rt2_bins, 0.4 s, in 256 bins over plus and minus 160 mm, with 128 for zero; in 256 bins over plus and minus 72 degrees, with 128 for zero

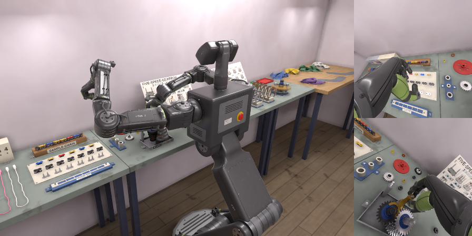R 436 128 141, 1 3 -100, 100 6 1, 10, tips 15 33 125, 25 58 126, 6 58 125, -10 43 56, -22 42 51. L 459 439 321, 10 -16 -98, -86 -51 0, 20, tips 17 -22 106, 17 -71 108, 6 -44 74, -10 -40 66, -22 -39 60. Base. Camera -723 855 769, 71 -57 -42, -63 -78 -1

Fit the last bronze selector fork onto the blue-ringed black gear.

0 128 128 119 128 128 128 255 128 128 128 128 128 128 128 128 128 128 128 128 128 128 128 128 128 128 128 128 128 201 128 128 128 128 128 128 128 128 128 128 128 128 128 128 128 128 128 128
